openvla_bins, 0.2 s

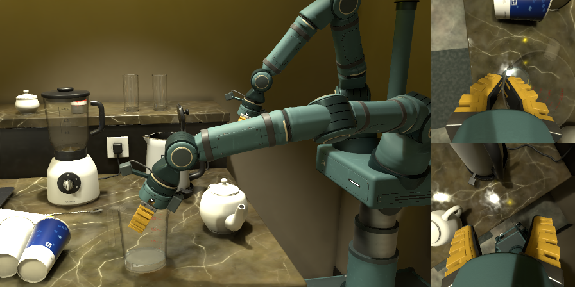R 84 -33 1396, -33 89 32, 26 -24 94, 77. L -171 178 920, -50 83 24, 8 -24 97, 1. Camera 533, 1 -97 -25

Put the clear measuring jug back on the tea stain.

128 128 128 128 128 128 222 128 133 129 128 129 128 1
